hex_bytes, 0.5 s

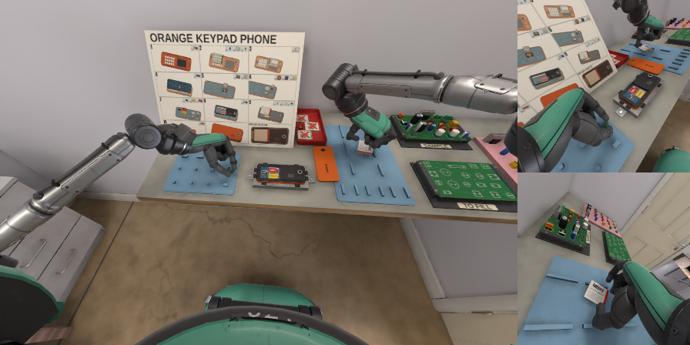R 320 402 405, 17 98 2, 90 -15 -41, 27, tips 16 18 106, 16 77 107, 6 43 75, -10 40 66, -22 39 60. L -79 399 312, 40 89 -23, -51 1 -86, 5, tips 15 -29 124, 16 -54 125, 6 -44 68, -10 -41 60, -22 -40 55. Base. Head 5 46. Camera 429, -1 80 59, 100 1 0

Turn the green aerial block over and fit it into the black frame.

800800800800800800B6E8008008008008008008008008008008008008008008007CF8577CA82E3BE73AFFF800800800800800800800800800800800800800800800800800800800800
